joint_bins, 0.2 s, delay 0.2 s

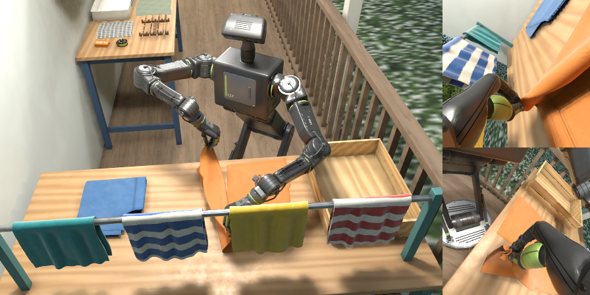R joints 102 27 -98 107 121 -67 -52, 354 -17 975, 9 -14 -99, -56 81 -17, 0, tips 16 39 125, 22 52 126, 8 51 125, -12 47 122, -28 49 109. L joints 61 44 -54 72 83 -47 -44, 663 266 910, 38 2 -93, -58 78 -22, 0, tips 19 -43 124, 18 -57 125, 7 -49 126, -12 -47 121, -27 -49 109. Torso joints 390. Base. Camera 1456 719 2119, -64 -39 -66, -50 87 -3

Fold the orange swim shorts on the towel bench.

128 128 128 128 128 128 128 0 128 128 128 128 128 128 128 128 128 128 128 128 128 128 128 131 120 126 122 124 128 131 0 128 128 128 128 128 128 128 128 128 128 128 128 128 128 128 128 122 137 128
